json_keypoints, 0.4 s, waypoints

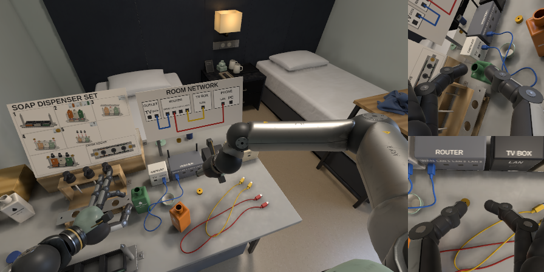R 561 -191 938, 53 3 -85, 9 -100 1, 22, tips 0 -21 145, 23 101 131, 0 19 146, -23 102 129. L 491 110 997, 66 -61 -43, -69 -28 -66, 21, tips 0 20 145, 23 -100 132, 0 -19 147, -23 -100 132. Base. Camera 134 -23 1541, 70 -24 -68, -33 -95 0
{"right": {"points": [497.2, -195.3, 1039.9, 559.2, -170.4, 938.0, 562.7, -212.2, 938.6], "thumb": [0.0, -20.8, 144.8], "index": [23.0, 100.9, 130.8], "middle": [0.0, 18.8, 146.2], "ring": [-23.0, 102.3, 129.2]}, "left": {"points": [411.7, 184.0, 1048.2, 476.8, 104.5, 983.0, 505.4, 116.2, 1010.3], "thumb": [0.0, 20.3, 144.7], "index": [23.0, -99.8, 131.7], "middle": [0.0, -18.6, 146.5], "ring": [-23.0, -99.7, 131.8]}, "base": [0.0, 0.0, 0.000]}

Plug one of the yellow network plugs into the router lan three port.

{"right": {"points": [497.2, -197.4, 1039.9, 558.9, -172.6, 938.0, 562.3, -213.5, 938.4], "thumb": [0.0, -20.1, 145.2], "index": [23.0, 103.3, 128.4], "middle": [0.0, 18.3, 146.1], "ring": [-23.0, 102.1, 129.3]}, "left": {"points": [411.5, 182.6, 1048.6, 477.2, 103.4, 983.5, 505.2, 114.8, 1010.6], "thumb": [0.0, 20.1, 144.9], "index": [23.0, -103.3, 128.3], "middle": [0.0, -17.9, 146.3], "ring": [-23.0, -103.2, 128.3]}, "base": [-1.7, -119.8, -0.002]}
